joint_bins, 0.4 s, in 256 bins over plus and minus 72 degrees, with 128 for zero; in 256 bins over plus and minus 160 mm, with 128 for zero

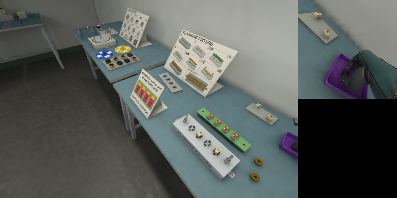R joints 73 59 -89 69 59 -45 45, 658 -438 30, 0 -1 -100, 93 -36 0, 10, tips 15 30 124, 15 64 126, 7 45 63, -11 42 56, -22 42 51. Torso joints 671. Base. Camera 127 30 595, 63 31 -71, 44 -90 0

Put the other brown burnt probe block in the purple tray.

127 128 128 127 128 129 128 18 127 119 130 127 136 130 128 128 128 128 128 128 128 128 128 128 128 128 128
